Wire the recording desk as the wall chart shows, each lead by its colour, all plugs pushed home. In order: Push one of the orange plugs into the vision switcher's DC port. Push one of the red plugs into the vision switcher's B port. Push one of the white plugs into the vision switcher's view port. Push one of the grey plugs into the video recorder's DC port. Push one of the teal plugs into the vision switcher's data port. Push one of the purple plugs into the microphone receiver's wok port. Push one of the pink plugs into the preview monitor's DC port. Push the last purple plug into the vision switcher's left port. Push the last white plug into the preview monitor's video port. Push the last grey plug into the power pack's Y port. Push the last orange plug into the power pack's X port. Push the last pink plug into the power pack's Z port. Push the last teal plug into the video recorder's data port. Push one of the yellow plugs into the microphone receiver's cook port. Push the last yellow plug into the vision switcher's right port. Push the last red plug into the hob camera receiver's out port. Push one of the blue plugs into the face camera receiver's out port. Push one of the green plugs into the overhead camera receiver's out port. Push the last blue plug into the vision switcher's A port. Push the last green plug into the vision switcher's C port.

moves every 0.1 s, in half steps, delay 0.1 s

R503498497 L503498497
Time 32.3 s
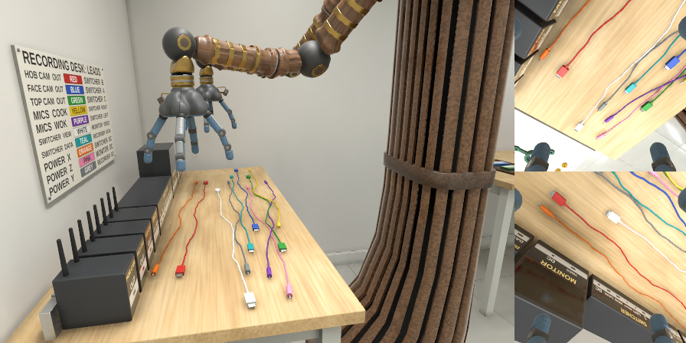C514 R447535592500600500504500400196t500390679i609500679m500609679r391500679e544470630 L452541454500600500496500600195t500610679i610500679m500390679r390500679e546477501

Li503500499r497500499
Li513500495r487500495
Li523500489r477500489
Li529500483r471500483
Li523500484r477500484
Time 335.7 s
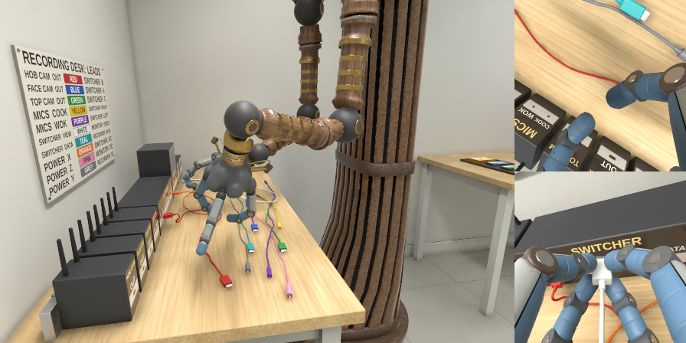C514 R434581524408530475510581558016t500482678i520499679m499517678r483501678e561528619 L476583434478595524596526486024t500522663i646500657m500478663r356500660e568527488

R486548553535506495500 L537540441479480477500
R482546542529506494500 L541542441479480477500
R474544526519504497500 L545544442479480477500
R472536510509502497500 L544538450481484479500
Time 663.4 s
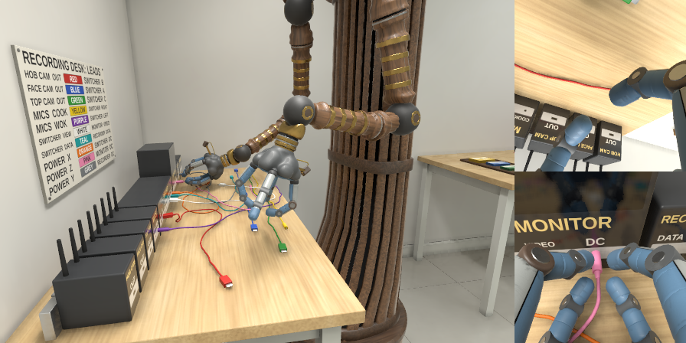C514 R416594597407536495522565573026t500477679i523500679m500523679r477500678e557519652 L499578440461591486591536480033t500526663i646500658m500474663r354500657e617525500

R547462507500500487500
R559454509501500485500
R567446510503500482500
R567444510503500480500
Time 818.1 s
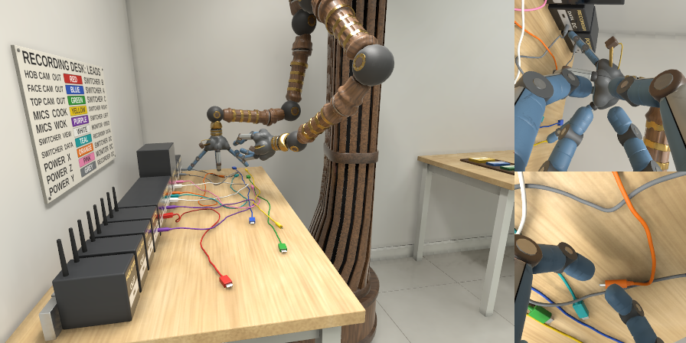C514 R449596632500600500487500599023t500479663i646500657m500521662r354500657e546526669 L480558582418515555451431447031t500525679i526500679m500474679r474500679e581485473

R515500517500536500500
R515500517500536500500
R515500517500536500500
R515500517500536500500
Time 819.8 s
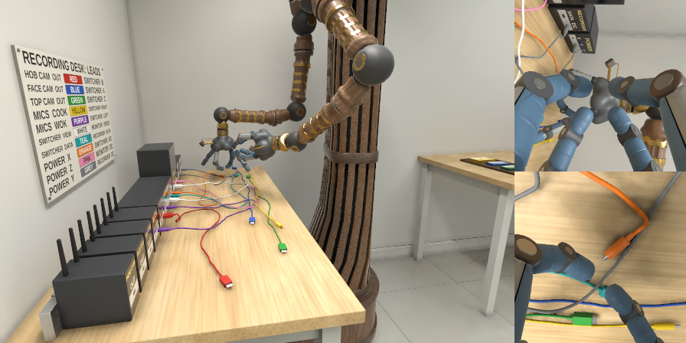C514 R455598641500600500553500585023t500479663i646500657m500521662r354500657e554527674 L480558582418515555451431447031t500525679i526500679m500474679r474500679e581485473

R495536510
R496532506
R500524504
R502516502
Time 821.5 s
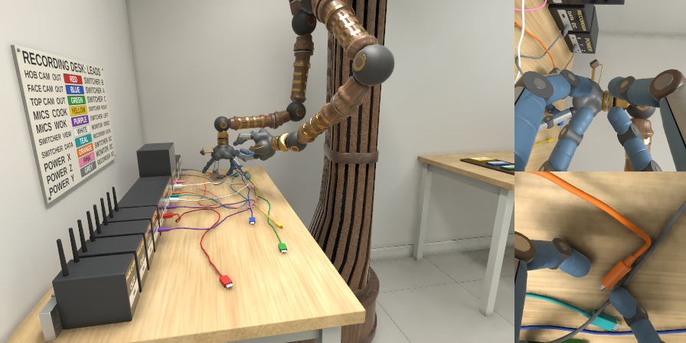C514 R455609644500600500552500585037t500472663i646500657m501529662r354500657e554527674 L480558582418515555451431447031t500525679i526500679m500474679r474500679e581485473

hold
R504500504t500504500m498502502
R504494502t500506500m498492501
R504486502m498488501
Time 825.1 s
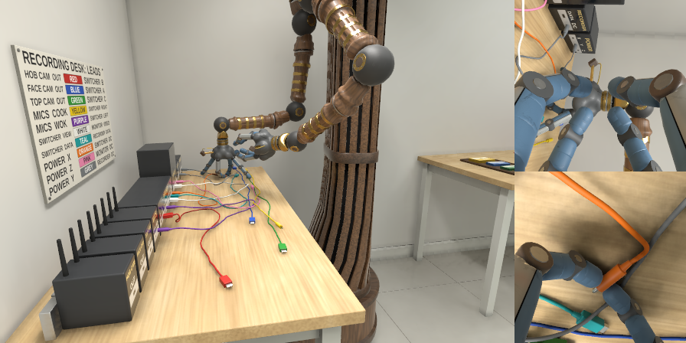C514 R454610645501600500542500591009t500489662i642500662m500518661r355500659e553527674 L480558582418515555451431447031t500525679i526500679m500474679r474500679e581485473

Ri491500507r508500506
Rr508500506
Ri492500506
Rr508500506
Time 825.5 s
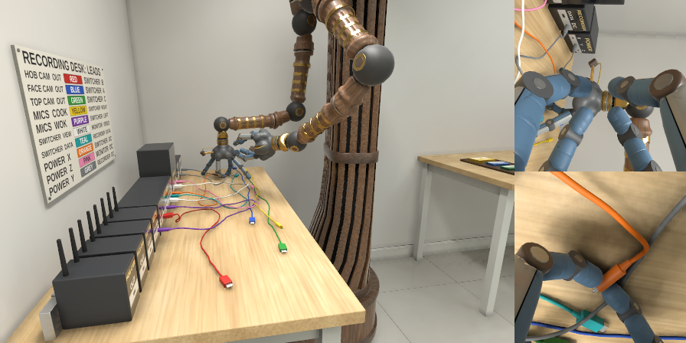C514 R454610645501600500542500591008t500490662i639500664m500517662r357500660e553527674 L480558582418515555451431447031t500525679i526500679m500474679r474500679e581485473

Ri492500506
R502502502
R502496502
R504488502i491500506r508500506
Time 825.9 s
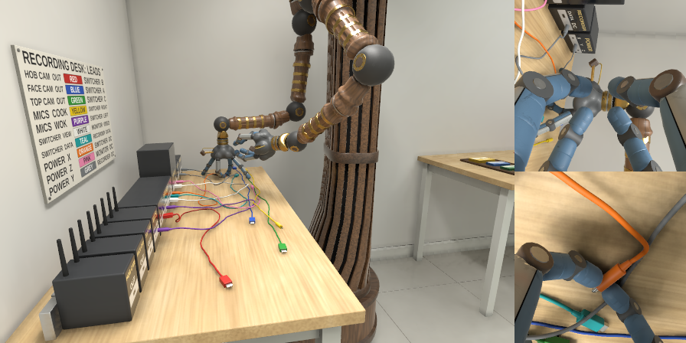C514 R454609645500600500542500591008t500489662i636500666m499517662r360500662e553527674 L480558582418515555451431447031t500525679i526500679m500474679r474500679e581485473

R504482502t500503498r508500506
R502478502r508500505
R502472502i494500503r508500505
R502466502i494500503r508500505
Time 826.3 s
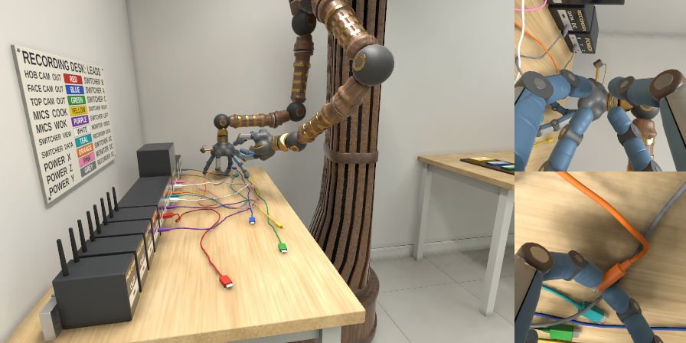C514 R454606645500600500542500591008t500489662i628500671m499517662r369500668e554528675 L480558582418515555451431447031t500525679i526500679m500474679r474500679e581485473

R502464502i494500503r508500505
R502474502i494500503r509500505
R500488502i494500503r509500504
Ri495500502r508500504
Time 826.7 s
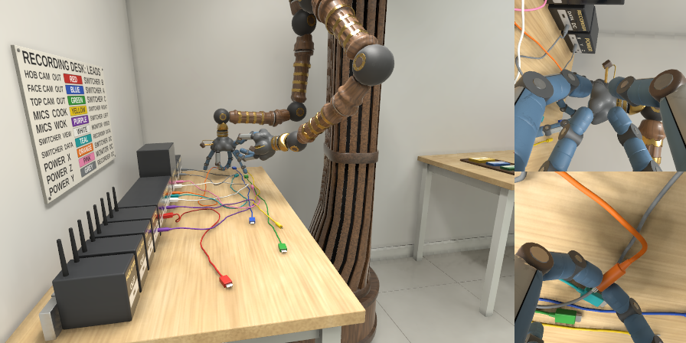C514 R454599645500600500542500591008t500489662i620500675m499517662r380500675e554528675 L480558582418515555451431447031t500525679i526500679m500474679r474500679e581485473

hold
Ri497500501
hold
R502498500500498500500t500504497i500499500m500494496r499500500
R502498500500490500500t500506496i501500500m500492495
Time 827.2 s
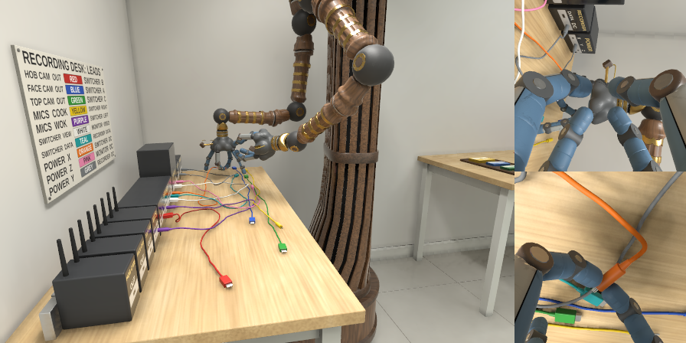C514 R454599645500600500542500591008t500489662i616500677m500517662r385500677e554528675 L480558582418515555451431447031t500525679i526500679m500474679r474500679e581485473

R502498502500480500500
R502496502500472500500i499500500m500492494r501500500
R502494502500466502500m501491494
R502494502500464502500
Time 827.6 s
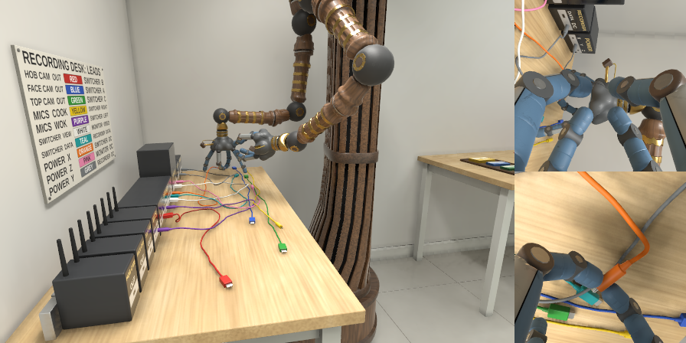C514 R454599645501600500529500596007t500490662i616500677m499517662r384500677e554528675 L480558582418515555451431447031t500525679i526500679m500474679r474500679e581485473

R502494502500464500500
R502494502500464500500
R500494500500464500500
R502494502500464500500
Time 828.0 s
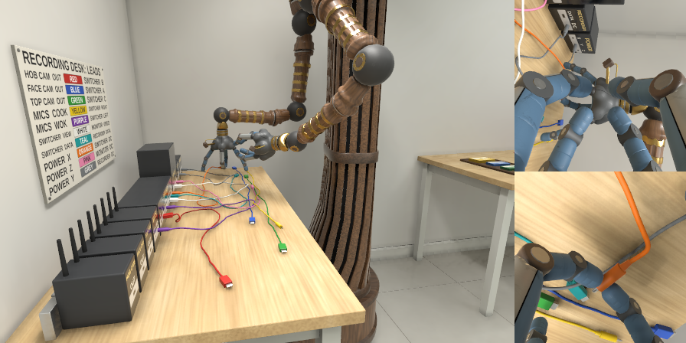C514 R454598645500600500501500600007t500490662i615500677m500517662r385500677e554528675 L480558582418515555451431447031t500525679i526500679m500474679r474500679e581485473

R502494502500464500500
R502496502500464500500
R502494502500464500500
R502494502500464500500
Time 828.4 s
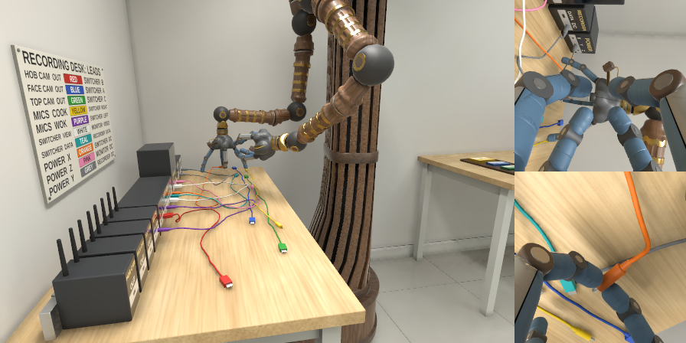C514 R454597645500600500474500596007t500490662i615500677m500517662r385500677e554528675 L480558582418515555451431447031t500525679i526500679m500474679r474500679e581485473

R502496500500464500500
R502496500500464500500
R502494502500464500500
R502494502500466500500
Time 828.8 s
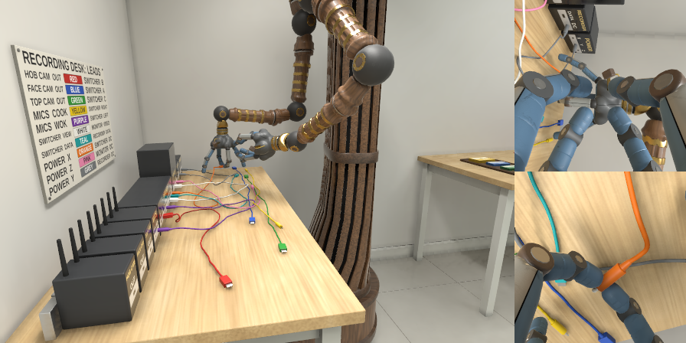C514 R454596645500600500448499585007t500490662i615500677m500517662r385500677e554528675 L480558582418515555451431447031t500525679i526500679m500474679r474500679e581485473

R502494502500466500500
R502494502500464500500
R502494502500464500500
R500494502500464500500
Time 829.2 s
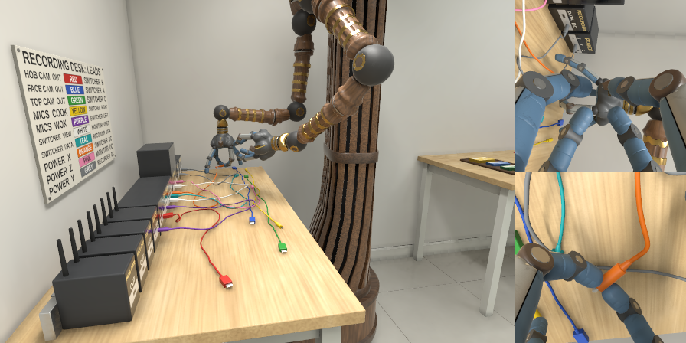C514 R454595645500600500424499565007t500490662i615500677m500517662r385500677e554528675 L480558582418515555451431447031t500525679i526500679m500474679r474500679e581485473

R500494502500464500500
R502494502500464500500
R502494502500464500500
R502494502500464500500
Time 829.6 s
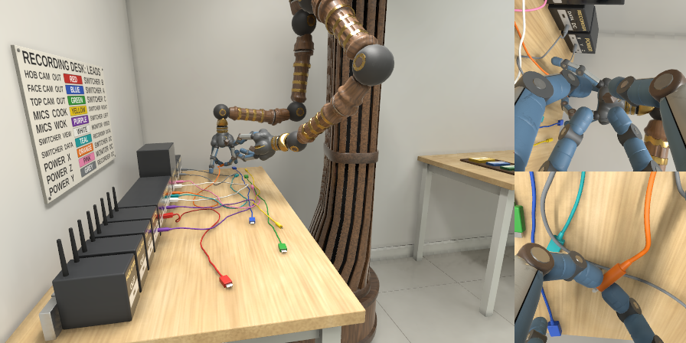C514 R454594645500600500411499545007t500490662i615500677m500517662r385500677e554528675 L480558582418515555451431447031t500525679i526500679m500474679r474500679e581485473

R502492500500466502500
R504484498501468510500
R506478496501472520500
R506476494502474526500e546502533
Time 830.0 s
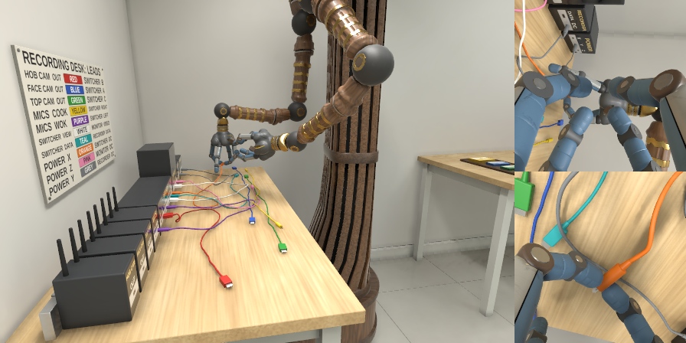C514 R454592645497600500402497520007t500490662i615500677m500517662r385500677e556528676 L480558582418515555451431447031t500525679i526500679m500474679r474500679e581485473

R508476493500474526500e549500537
R506476494498472528500
R504478496498474528500
R506478496496474526500
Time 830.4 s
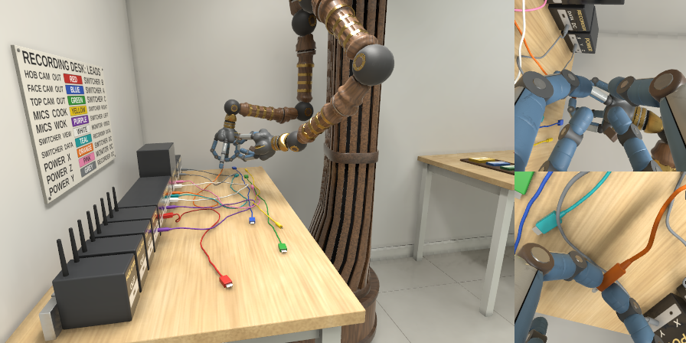C514 R455586643475597497403475498007t500490662i615500677m500516661r385500677e569528685 L480558582418515556451431447031t500525679i525500679m500474679r474500679e581485473

R506478496494474526500
R506480496492474527500
R506482496492474525500
R506482496490474525500
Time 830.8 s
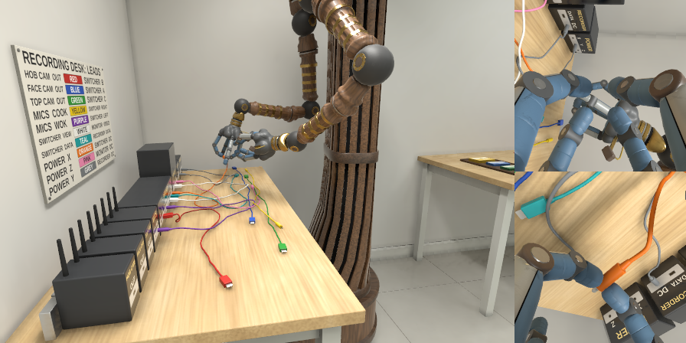C514 R455582641461591489410459483007t500490662i615500677m500516661r385500677e577526691 L480558582418515556451431447031t500525679i526500679m500474679r474500679e581485473

R504482496490474525500
R504484498488474525500
R504486498486474523500
R504488498484474523500e527484548
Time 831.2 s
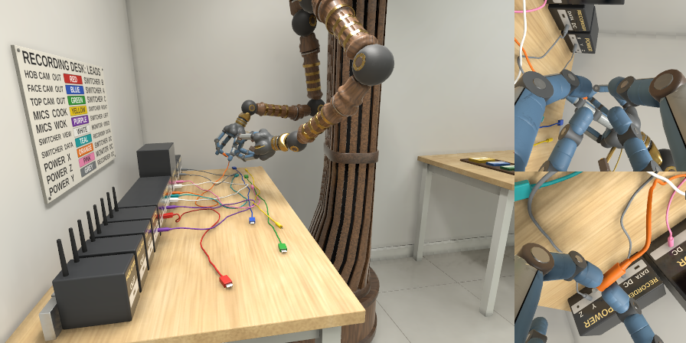C514 R455578639449582473424443469007t500490662i615500677m500516661r385500677e586524699 L480558582418515556451431447031t500525679i525500679m500474679r474500679e581485473

R504488498484474523500
R504488500481474521500
R504488498481474519500
R502490498479474519500
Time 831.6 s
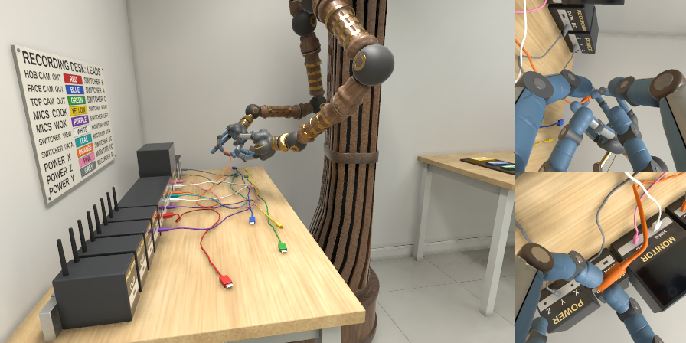C514 R455575638444569454441428463007t500490662i615500677m500516661r385500677e591520709 L480558582418515555451431447031t500525679i525500679m500474679r474500679e581485473

R502490498479474519500t500506495m500492495
R502492498479474517500
R502494498477474516500e471488542
R500494498477476514500
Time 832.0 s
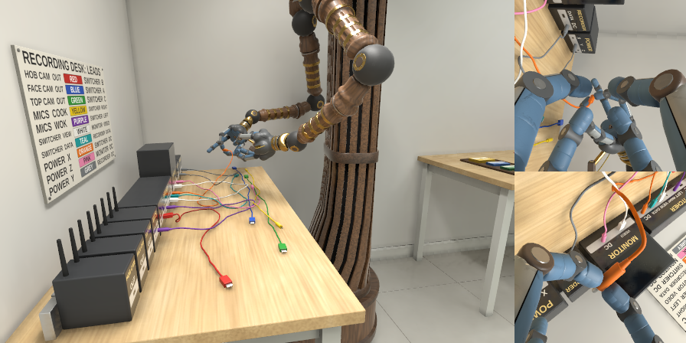C514 R455572636447554435459416465007t500490662i615500677m500516661r385500677e588517721 L480558582418515555451431447031t500525679i526500679m500474679r474500679e581485473

R500494496477476514500
R502500502500502500500e502500500 B500500500
hold
hold
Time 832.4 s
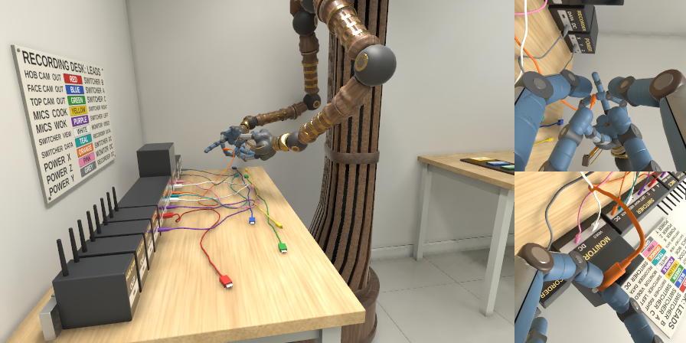C514 R455571634451543424468410470007t500490662i615500677m500516661r385500677e584516724 L480558581418515555451431447031t500525679i525500679m500474679r474500679e581485473

hold
hold
hold
Re501504490
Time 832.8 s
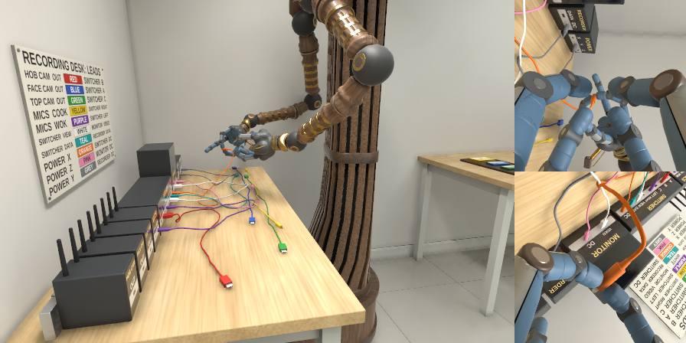C514 R455571635449545426466411469007t500490662i615500677m500516661r385500677e585516724 L480558582418515556451431447031t500525679i525500679m500474679r474500679e581485473

Re508508475
Re512512465
Re511512463
Re511512463
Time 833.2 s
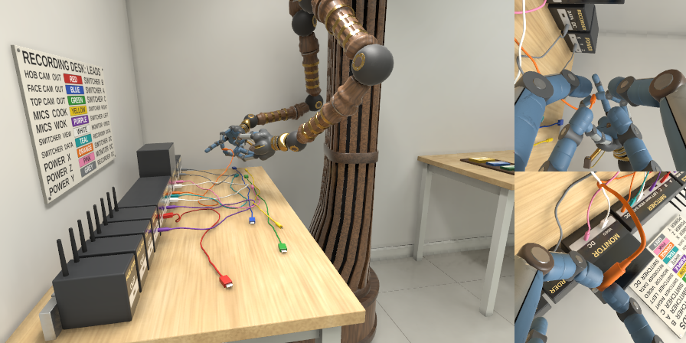C514 R455571636449545426466411469007t500490662i615500677m500516661r385500677e587518719 L480558582418515556451431447031t500525679i525500679m500474679r474500679e581485473

Re509510463
Re507510463
R502500502502498498500e508508465
Re506508466
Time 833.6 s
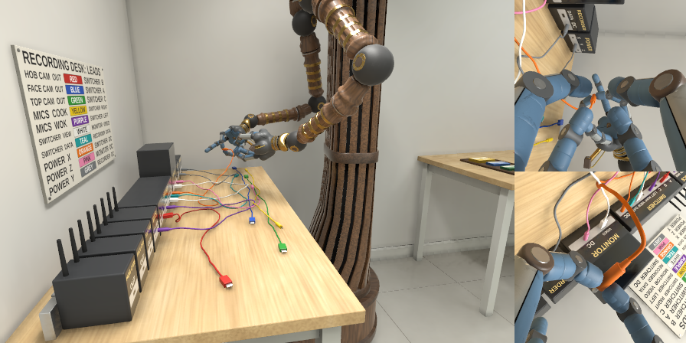C514 R455571636449545426466411469007t500490662i615500677m500516661r385500677e590520711 L480558582418515556451431447031t500525679i525500679m500474679r474500679e581485473

R500498502500500500500e508508465
Re508508467
hold
Re501502488
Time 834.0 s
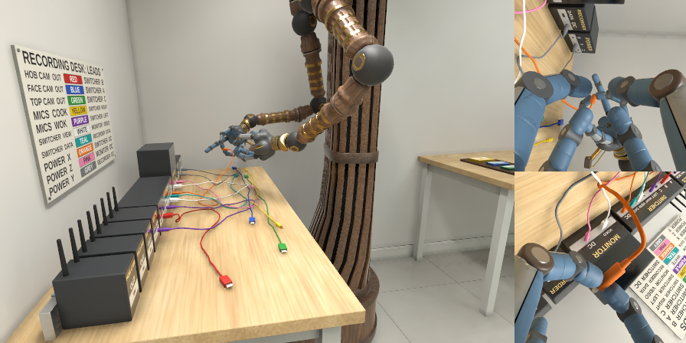C514 R455571636450545426466411469007t500490662i615500677m500516661r385500677e592522703 L480558582418515556451431447031t500525679i525500679m500474679r474500679e581485473

hold
hold
hold
hold
hold
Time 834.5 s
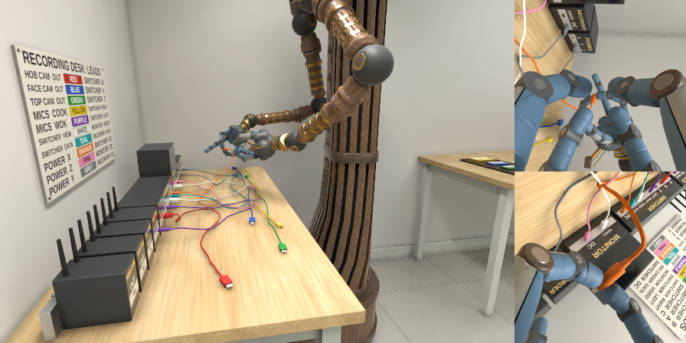C514 R455571636450545426466411469007t500490662i615500677m500516661r385500677e592522702 L480558582418515556451431447031t500525679i525500679m500474679r474500679e581485473

Rm499493496
hold
R502500500496496502500 L501502508502494500500
R502498498490492503500 L501510520504486500500
R502498498484486503500 L498516534506478498500
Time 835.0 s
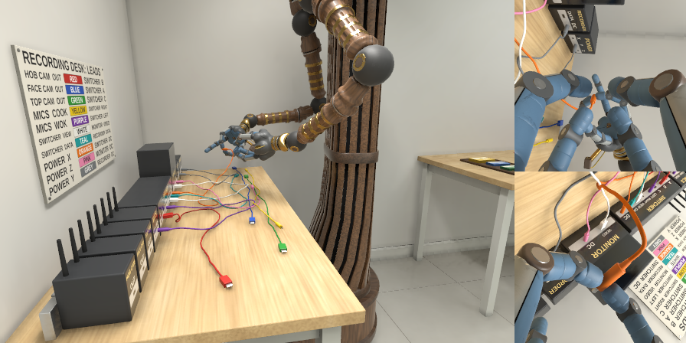C514 R455571635450544425467411469007t500490662i615500677m499516662r385500677e591522702 L480559583417515554452431446031t500525679i525500679m500474679r474500679e582486474

R500498500480480505500 L493518547508472497500
R500498498478478508500 L484518555510468495500
R500498496476478508500 L474516562508466493500
R498498494476478506500 L461514567505466492500
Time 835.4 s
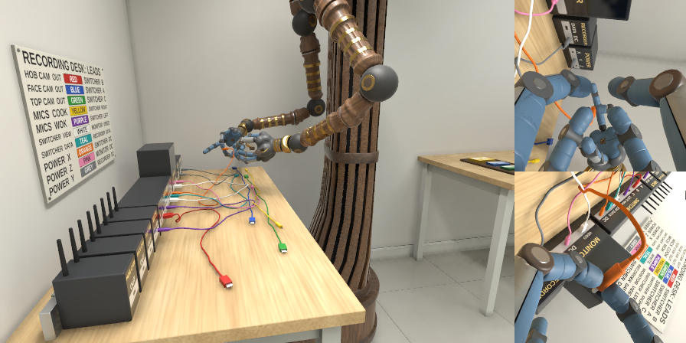C514 R455571634461530413475405479007t500490662i615500677m499516662r385500677e582525698 L477563593407514535464437431031t500525679i525500679m500474679r474500679e596503500

R498498494476478506500 L449512572505470492500
R500500494478478506500 L449510570501482492500
R498500494478478506500 L458510563497500490500
R497498492478478506500 L479510544496518494500
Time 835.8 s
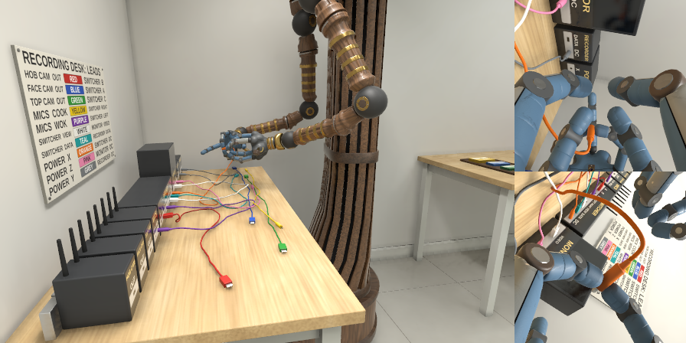C514 R455570633473514405481402491007t500490662i615500677m499517662r385500677e572527692 L467566606403518519475440424031t500525679i525500679m500474679r474500679e597513519

R499498490478478508500 L505508520494530500500
R501498490482480505500 L522504504494534502500
R501498492486484503500 L526500502494536504500
R502498496492490503500 L525498516494536506500
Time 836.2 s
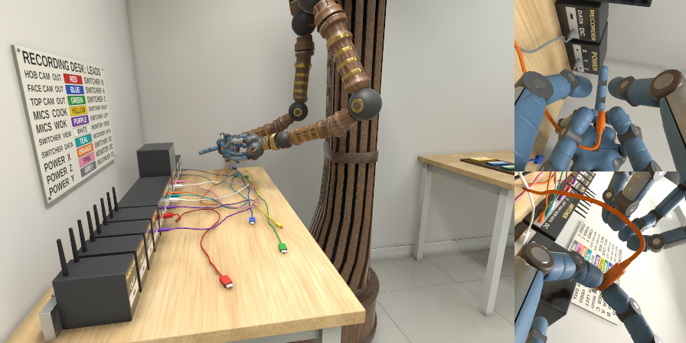C514 R455569631488496401486401505007t500490662i615500677m499517662r385500677e556528681 L466568613408520534461437433031t500525679i525500679m500474679r474500679e593513516

L527496536493534509500
L523492546495524508500
L515492547499514508500
L508494535
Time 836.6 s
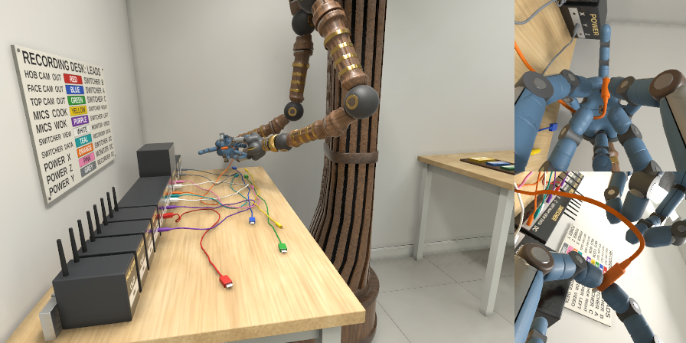C514 R455569631492493401487401508007t500490662i615500677m499517662r385500677e551527678 L471567620417517553451432446031t500525679i525500679m500474679r474500679e586511506

L503496516500502502500
hold
hold
hold
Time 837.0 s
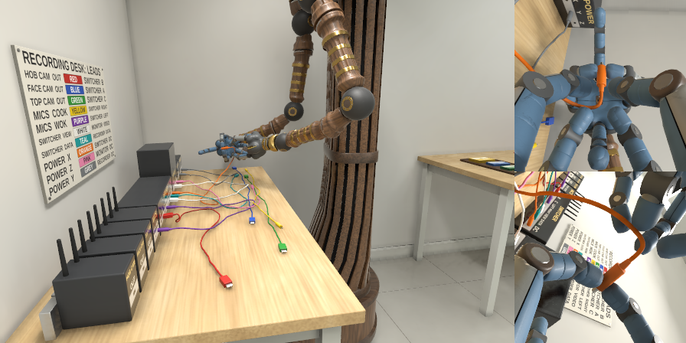C514 R455569631492493401487401508007t500490662i615500677m499517662r385500677e551527678 L472566624418515556451431447031t500525679i525500679m500474679r474500679e583512507

hold
hold
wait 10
Rm501492495
hold
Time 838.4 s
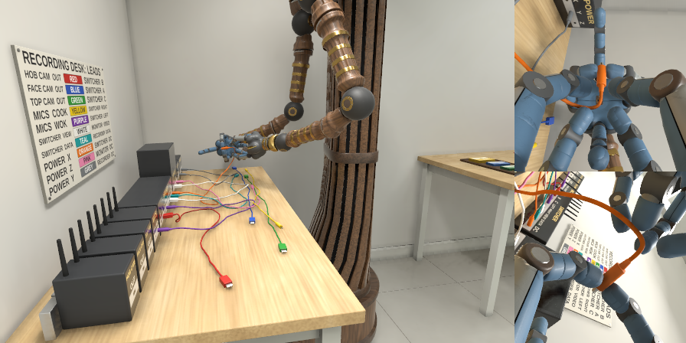C514 R455569631492493401487401508007t500490662i615500677m499517662r385500677e551527678 L472566624419515556451431447031t500525679i525500679m500474679r474500679e583512507

hold
hold
hold
hold
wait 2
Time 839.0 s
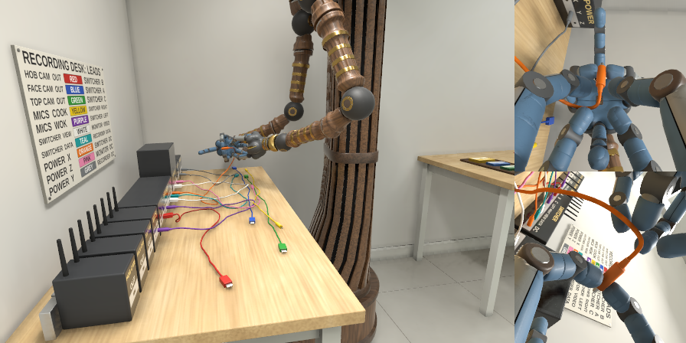C514 R455569631492493401487401508007t500490662i615500677m501517662r385500677e551527678 L472566624419515556451431447031t500525679i525500679m500474679r474500679e583512507

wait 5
Rm499492495
hold
hold
hold
hold
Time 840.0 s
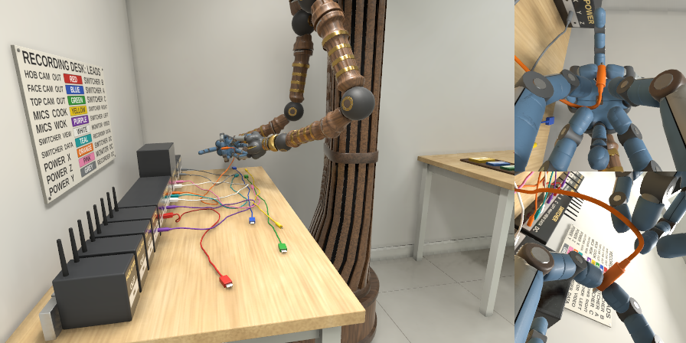C514 R455569631492493401487401508007t500490662i615500677m500517662r385500677e551527678 L472566624419515556451431447031t500525679i525500679m500474679r474500679e583512507

R504500500499500492500 L492500507
R504500500499498486500 L481500511500502500500
R502500500499498490500 L475502516
R502500500500500496500 L473502518m500501500
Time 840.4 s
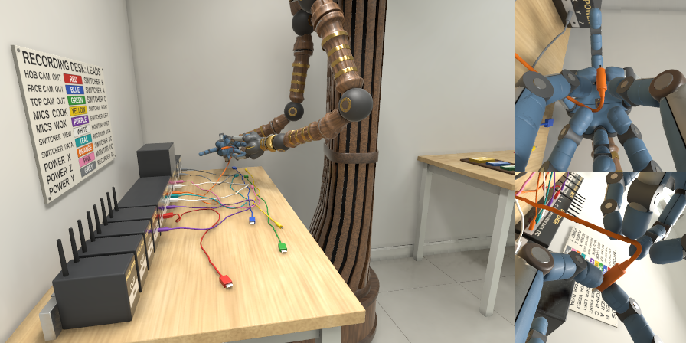C514 R455569631492493401480402508007t500490662i615500677m499517662r385500677e551527678 L468567626419516557450431448032t500525679i525500679m500474679r474500679e581514509

R502500502 L475502518
L479502515m501501500
L481502515
R504498500 L483502513m502501500
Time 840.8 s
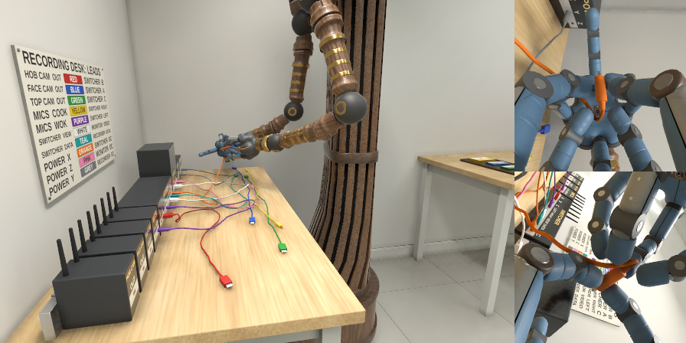C514 R455569631492493401480402508007t500490662i615500677m499517662r385500677e551527678 L463567629419515557450431448032t500525679i525500679m499474679r474500679e579516513

L488500507
Lm502502500
hold
Lm502503499
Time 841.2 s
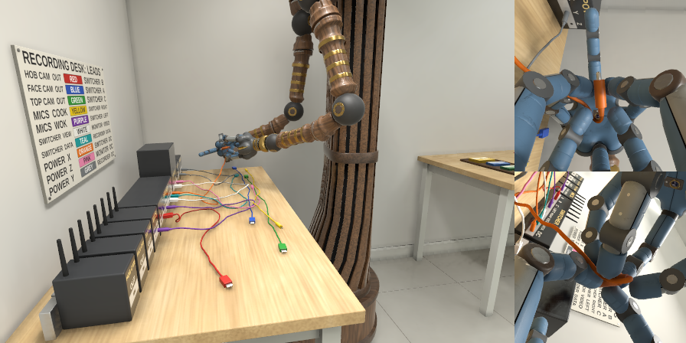C514 R455569631492493401480402508007t500491662i615500677m499517662r385500677e551527678 L461567631419516557450431448033t500525679i525500679m499473680r474500679e578517515

L500500500
Lm503504499
Lm503504499
hold
